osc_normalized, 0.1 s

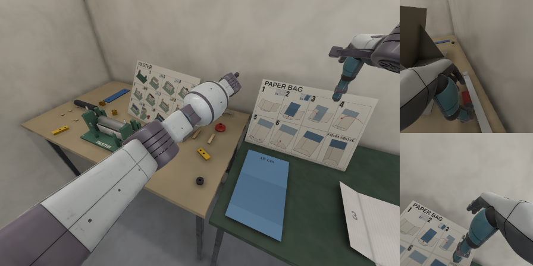R 779 -346 1156, 46 -17 -87, 82 -30 49, 119, tips 21 -14 152, 30 130 154, 6 130 155. L 1065 55 848, 40 -13 -91, -31 -95 0, 38, tips 22 -18 143, 22 -98 145, 9 -54 93. Base. Head 8 41. Camera 232 12 1356, 75 11 -66, 14 -99 0

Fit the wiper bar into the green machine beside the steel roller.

[0.000, 0.000, 0.000, 0.000, 0.000, 0.000, -1.00, 0.000, 0.000, 0.000, 0.000, 0.000, 0.000, 0.000, 0.000, 0.000, -0.004, 0.001, -0.058, 0.000, 0.000, 0.000, 0.36, 0.000, 0.000, 0.000, 0.000, 0.000, 0.000, 0.000, 0.000, 0.000, 0.000, 0.000, 0.000, 0.000, 0.000]
